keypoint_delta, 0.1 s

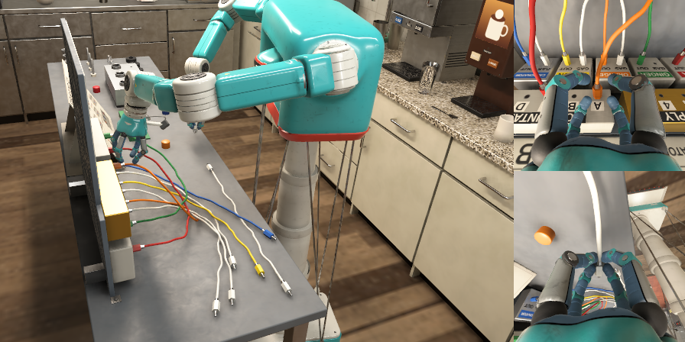R -177 789 1584, 0 97 -24, 72 -17 -67, 13, tips 0 -11 122, 11 0 122, 0 15 123, -16 0 123. L -320 676 1141, -21 97 -10, 91 16 -37, 38, tips 0 25 123, 26 0 123, 0 -26 123, -26 0 123. Base. Camera 881, 3 52 85, 100 -6 0

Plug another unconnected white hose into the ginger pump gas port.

R512478458504499494481503507t500523483i467500472m500464471r537500470 L525486486498500501504501493t500500500i500500500m500501500r500500500 B500500500
